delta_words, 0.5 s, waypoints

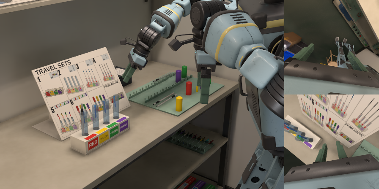R -65 618 1608, -49 87 -4, -18 -6 98, 30. L 169 426 1016, 0 100 0, 6 0 100, 110. Base. Camera 807, 0 40 92, 100 -1 0

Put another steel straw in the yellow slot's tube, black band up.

R right 74 down 34 away 186 tipaway 7 ccw 20 tipright 29 L right 0 B500500500
